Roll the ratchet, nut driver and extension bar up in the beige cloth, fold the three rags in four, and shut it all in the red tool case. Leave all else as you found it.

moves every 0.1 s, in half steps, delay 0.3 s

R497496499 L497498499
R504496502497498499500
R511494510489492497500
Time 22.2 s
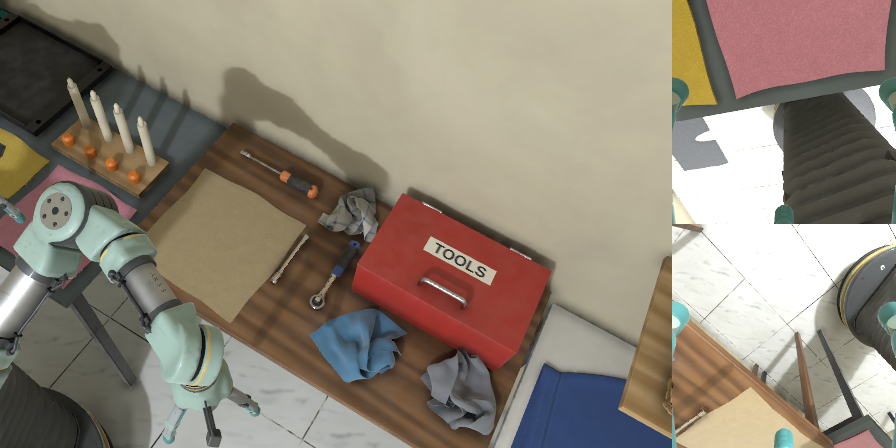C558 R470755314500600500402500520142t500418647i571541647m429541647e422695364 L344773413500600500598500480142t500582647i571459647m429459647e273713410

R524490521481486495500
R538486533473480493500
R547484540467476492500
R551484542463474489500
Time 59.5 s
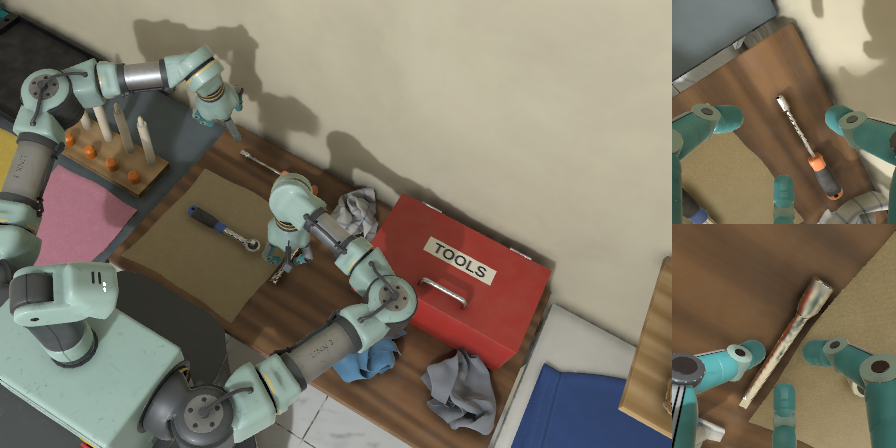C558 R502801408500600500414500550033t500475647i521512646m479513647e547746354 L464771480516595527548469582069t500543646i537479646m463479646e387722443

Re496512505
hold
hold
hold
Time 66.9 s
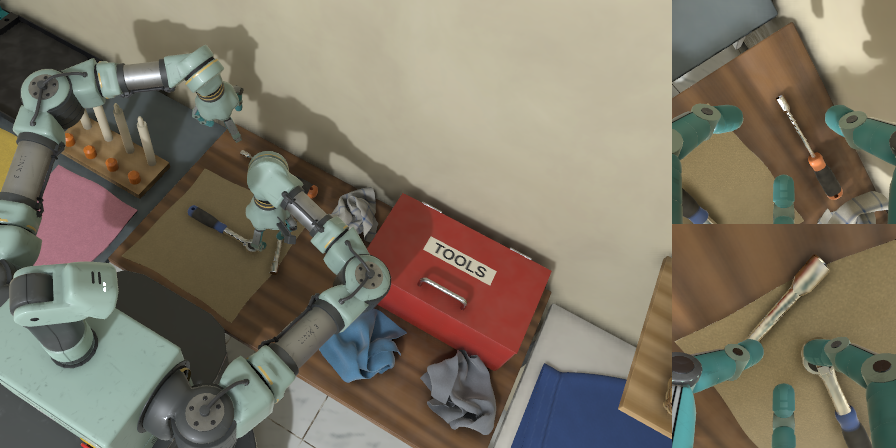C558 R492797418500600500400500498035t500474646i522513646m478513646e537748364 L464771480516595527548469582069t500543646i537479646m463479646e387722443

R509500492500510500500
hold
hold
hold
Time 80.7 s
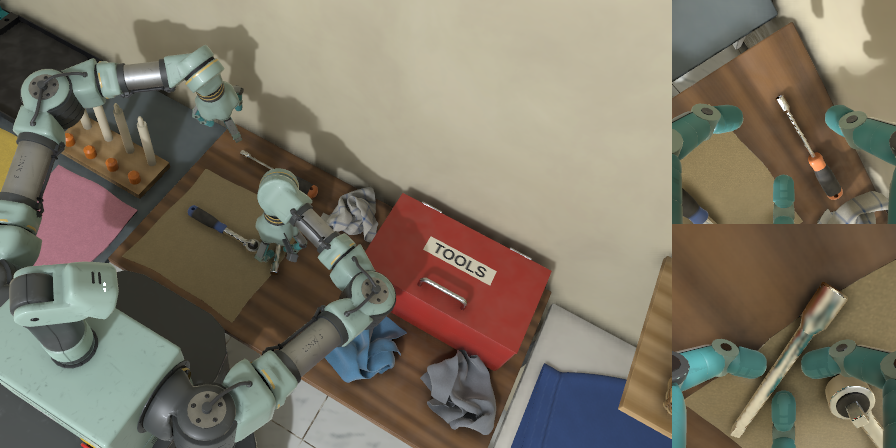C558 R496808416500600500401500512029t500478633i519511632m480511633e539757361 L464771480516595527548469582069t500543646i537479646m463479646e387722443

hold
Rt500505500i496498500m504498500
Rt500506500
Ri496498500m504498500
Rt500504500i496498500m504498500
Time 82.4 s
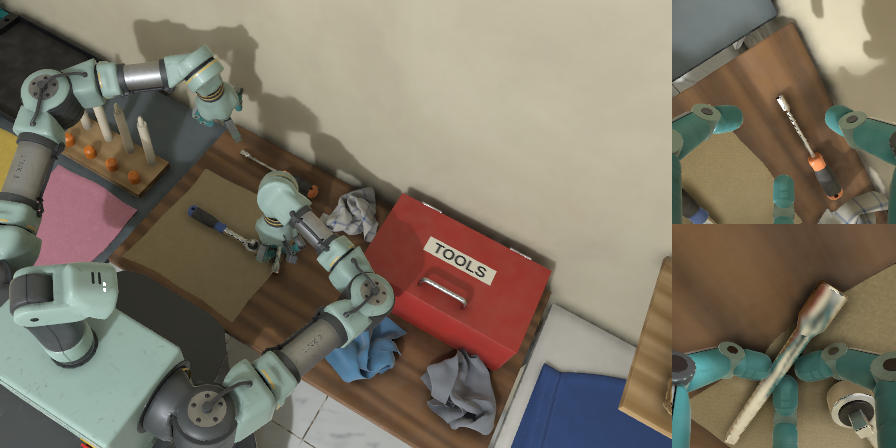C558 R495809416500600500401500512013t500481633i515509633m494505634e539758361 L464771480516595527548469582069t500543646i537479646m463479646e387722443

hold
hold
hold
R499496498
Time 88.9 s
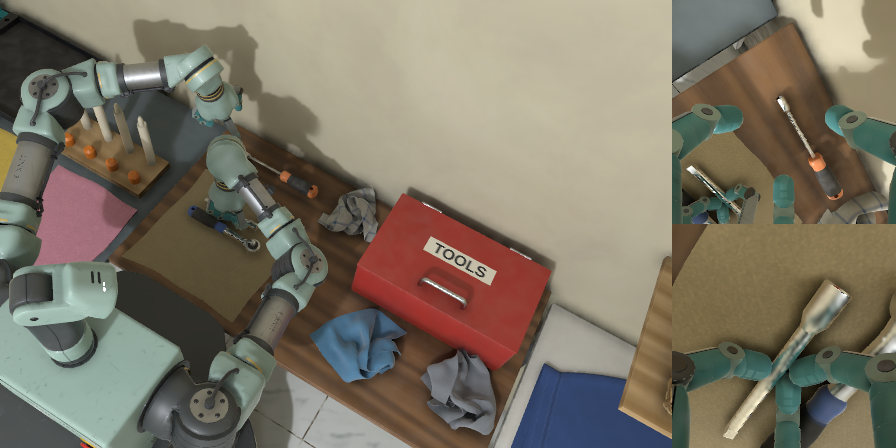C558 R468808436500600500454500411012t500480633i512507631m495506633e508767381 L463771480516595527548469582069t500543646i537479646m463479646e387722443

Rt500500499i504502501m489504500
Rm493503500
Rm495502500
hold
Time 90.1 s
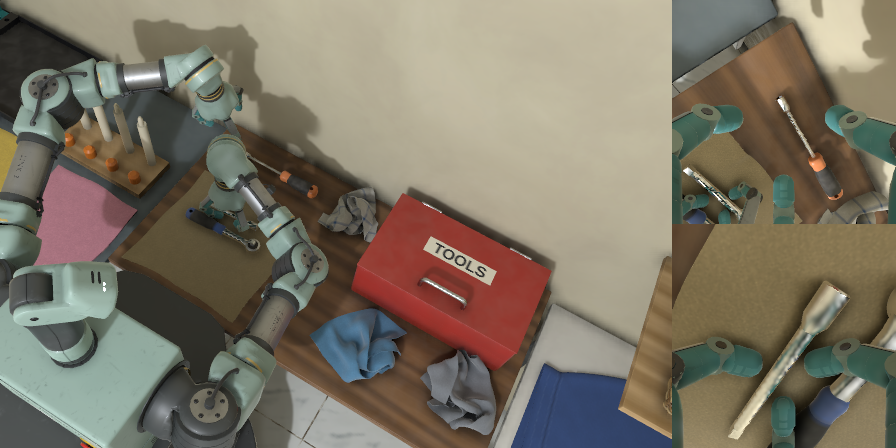C558 R468807436500600500454500411036t500475632i521512632m476514632e508766381 L463772480516595527548469582069t500543646i537479646m463479646e387722443

R525448487
R540452481501502502500e535472489
R562456475e554470477
R579462469500504500500e567466467
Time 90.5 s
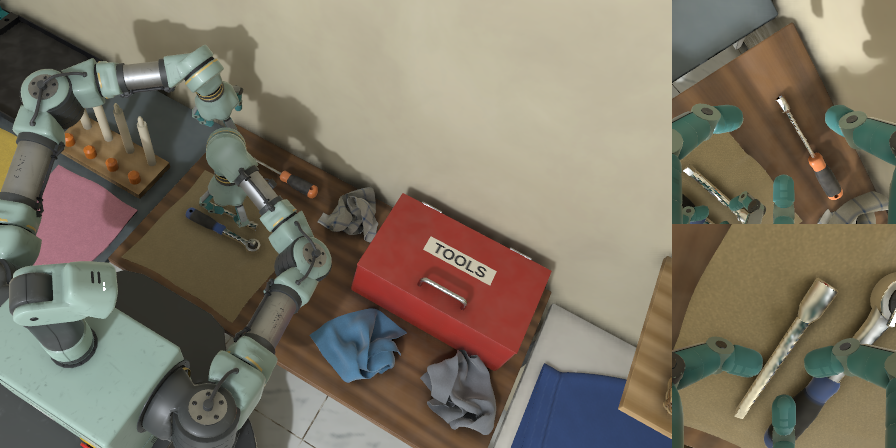C558 R469800436500600500454500411034t500475632i521512632m478513632e511759382 L463771480516595527548469582069t500543646i537479646m463479646e387722443

R592464464500504500500
R596466462500504500500
R598466461500504500500
R598466461500504500500
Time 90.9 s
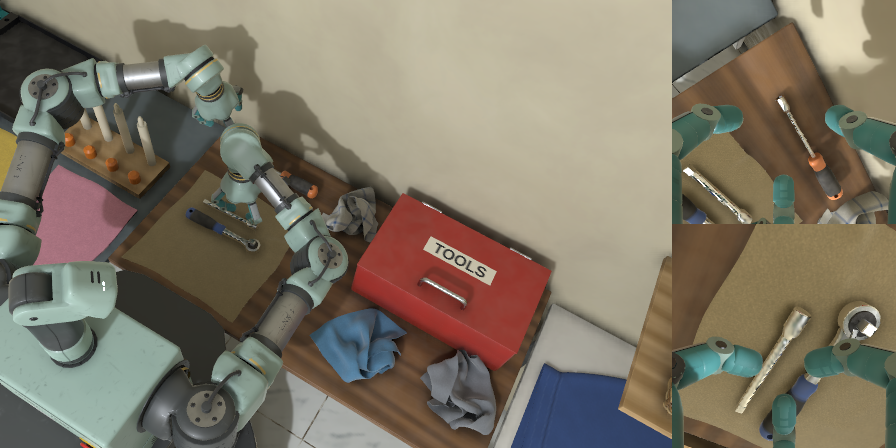C558 R480793432500600500453500412034t500475632i521512632m478513632e522753377 L463772480516595526548469582069t500543646i537479646m463479646e387722443

R594464458
R591464453498502501500e561468443
R584462446e559462439 Le507506500
R578462440499502498500e557464436
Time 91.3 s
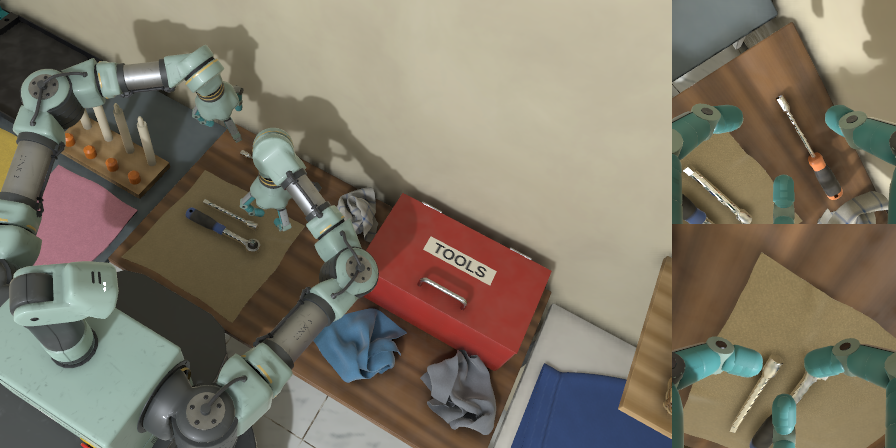C558 R496788426500600501451500413034t500475632i521512632m478513632e534748367 L464771480516595527548469582069t500543646i537479646m463479646e387722443

R567462440e548474439
R557464443e540480446
R541472455e528480458 Le507504500
R527480468e519482470
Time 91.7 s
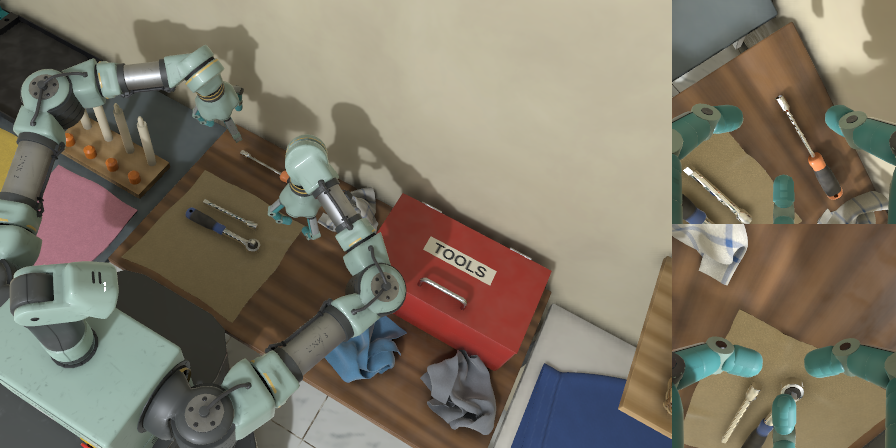C558 R511782417500600500450500413034t500475632i521512632m478513632e545742356 L464771480516595526548469582069t500543646i537479646m463479646e387722443

Re508486486
R505494492
hold
R499496498
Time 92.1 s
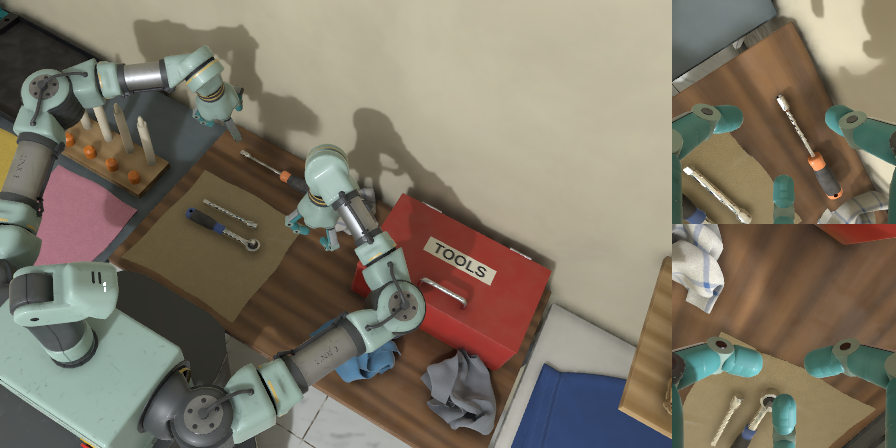C558 R518777409500600501450501414034t500475632i521512632m478513632e549739349 L464772479516595527548469582069t500543646i537479646m463479646e387722443

hold
hold
hold
R497498499
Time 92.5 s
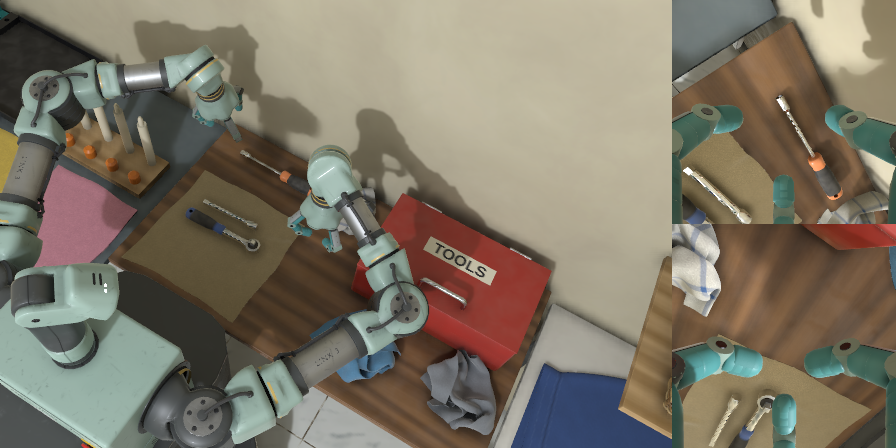C558 R519777409500600500450500414034t500475632i521512632m478513632e550738349 L464771480516595527548469582069t500543646i537479646m463479646e387723443

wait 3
L504502495t500496500i497502500m503502500
L513506490t500494499i493504499m507504499
L529512483498500501500t500497500i498501500m502501500
L542518477497500502500t500494499i492504499m508505499
L556524469495498503500t500501501i501499501m499499501
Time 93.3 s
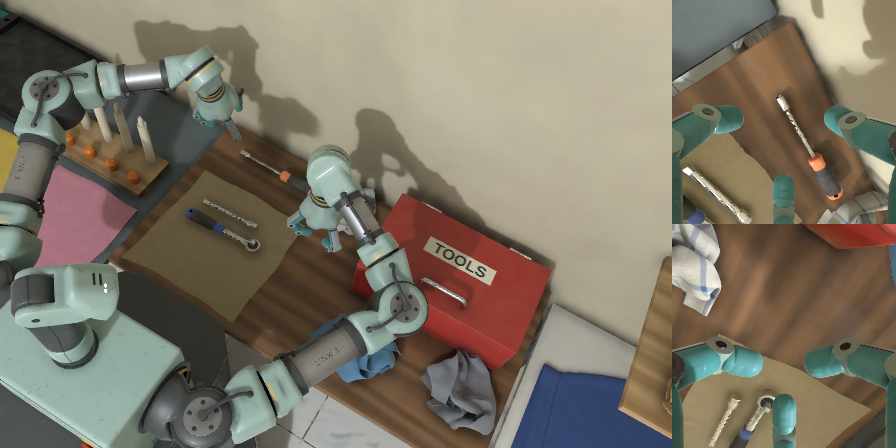C558 R519777409500600500450500414034t500475632i521512632m478513632e549738349 L464772479516595527548469582063t500539646i534480646m466480646e388723443

R499498498 L563530465495498503500
L568534462495498503500
L571534463495498503500t500501500m498499500
L571534463495498503500i501500500
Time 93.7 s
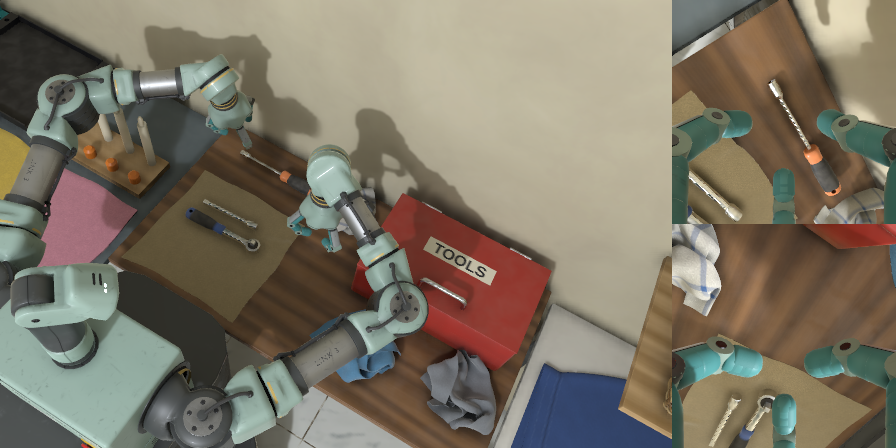C558 R519777409500600500450500414034t500475632i521512632m478513632e549738349 L473776475514596524548472583058t500538647i532481647m468481647e397725442

L571534463495500503500
L568534462494500501500
L565534464496500500500
L556538469496498500500
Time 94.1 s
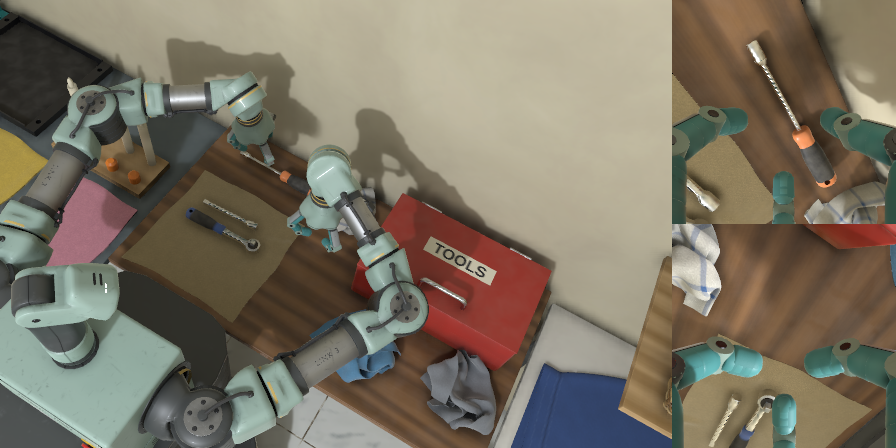C558 R519777409500600500450500414034t500475632i521512632m478513632e549738349 L486783469512597521548476585062t500539647i533481647m466480647e410728439

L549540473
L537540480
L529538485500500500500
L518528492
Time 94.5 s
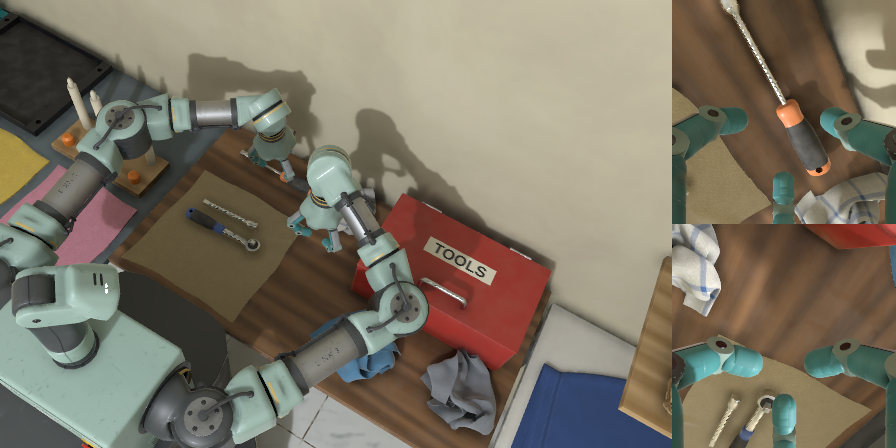C558 R519777409500600500450500414034t500475632i521512632m478513632e549738349 L497790463511598518547479586062t500539647i534481647m466480647e422732434

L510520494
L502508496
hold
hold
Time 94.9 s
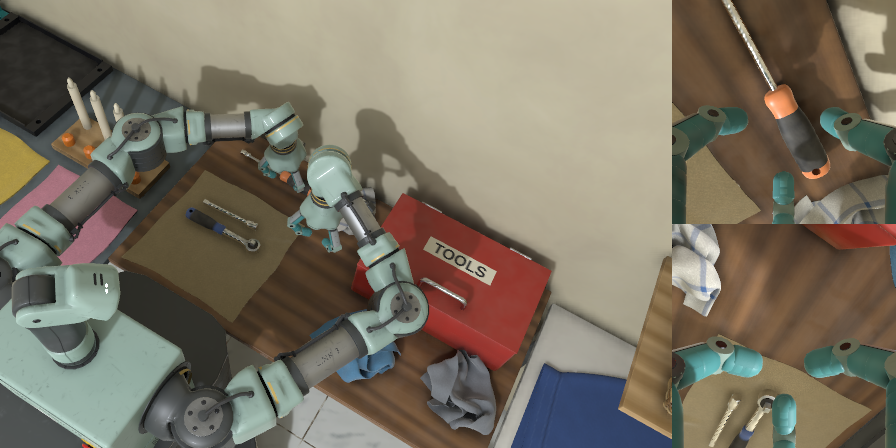C558 R519777409500600500450500414034t500475632i521512632m478513632e549738349 L501796461510598518547479586062t500539647i534481647m466480647e427736432

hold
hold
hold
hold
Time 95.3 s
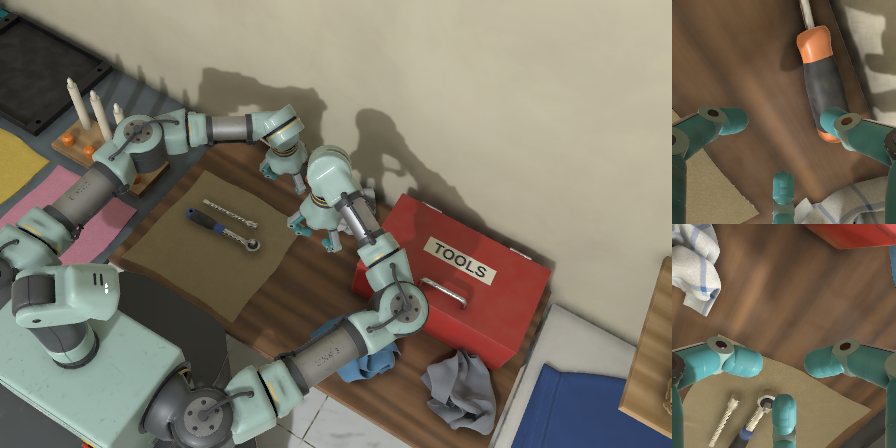C558 R519777409500600500450500414034t500475632i521512632m478513632e549738349 L501796461510598518547479586062t500539647i534481647m466480647e427737432

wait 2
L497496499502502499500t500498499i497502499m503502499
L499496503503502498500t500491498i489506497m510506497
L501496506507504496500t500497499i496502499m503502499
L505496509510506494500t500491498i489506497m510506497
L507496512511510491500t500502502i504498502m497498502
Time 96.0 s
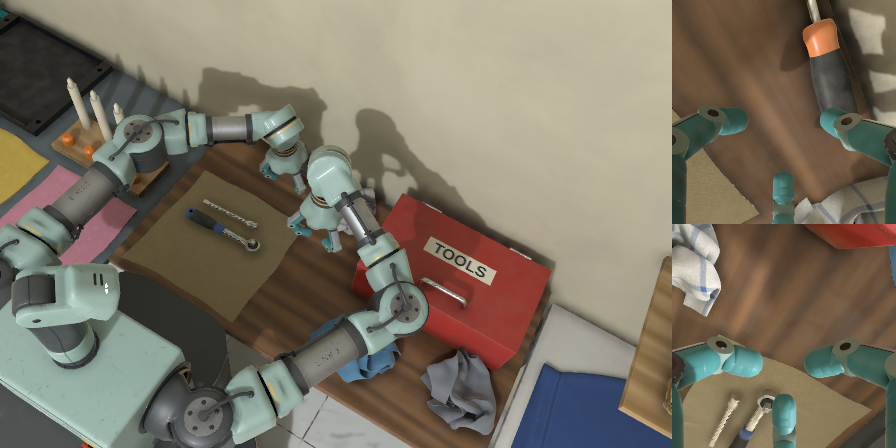C558 R519777409500600500450500414034t500475632i521512632m478513632e549738349 L501796461511598518548479585058t500538646i532482646m468481646e427737432

L509496515513512490500t500503502
L510496517514512489500
L510496517517512490500t500502500
L512496516516512488500
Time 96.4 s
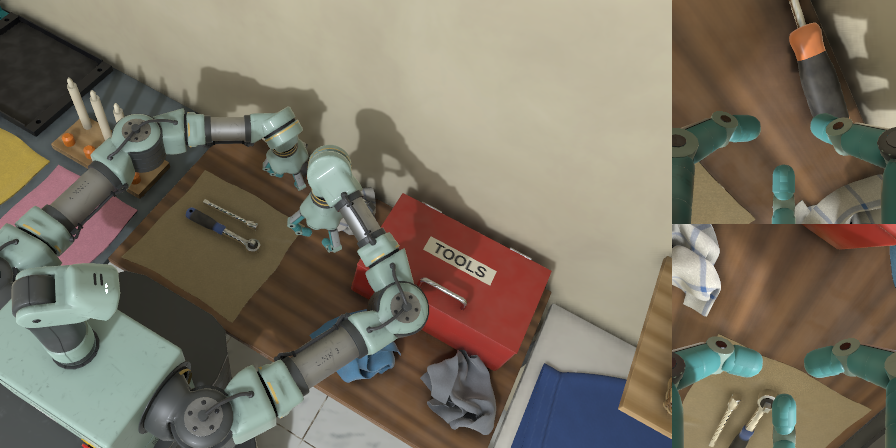C558 R519777409500600500450500414034t500475632i521512632m478513632e549738349 L503796463515596523550472582046t500532646i526485646m473484645e425737433

L512496516516512488500
L509496515513510490500
L507494512512508493500
L505494509510508494500
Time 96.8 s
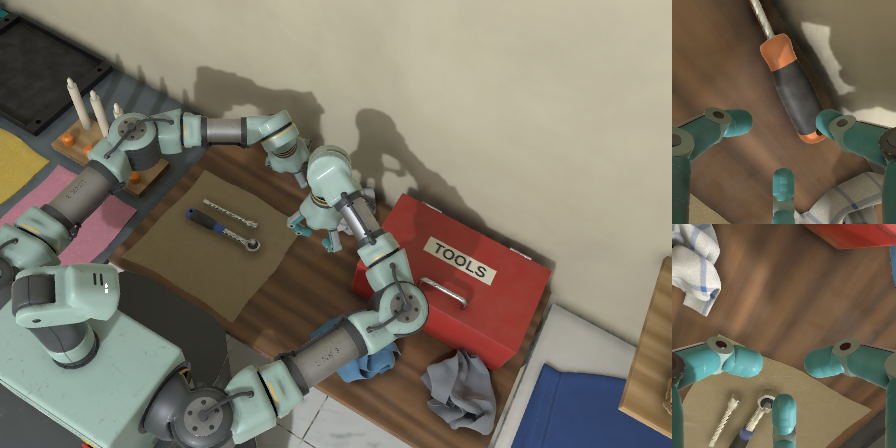C558 R519777409500600500450500414034t500475632i521512632m478513632e549738349 L506796467523592531554462575055t500536647i530483647m470482647e422739434

L503496505
hold
hold
hold
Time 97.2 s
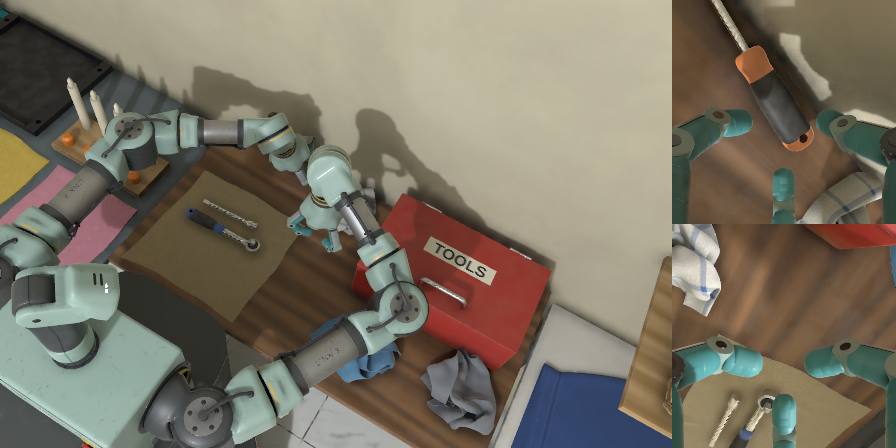C558 R519777409500600500450500414034t500475632i521512632m478513632e549738349 L508795469529589536556454569055t500536647i531482647m470482647e421740435

L497500499
L497502499502500499500
L498508501
L498512501
L499518503
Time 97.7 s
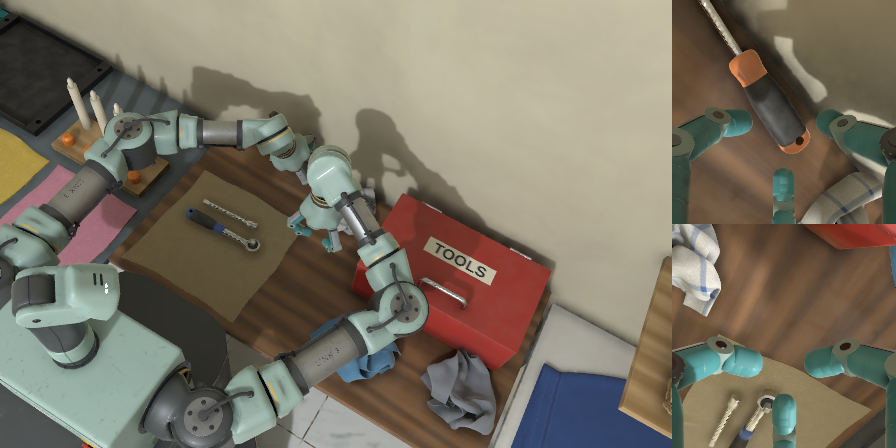C558 R519777409500600500450500414034t500475632i521512632m478513632e549738349 L508795470529589536556454568055t500536647i531482647m470482647e421740435

L501520502
L501522502499500498500
L501522502
L500520500
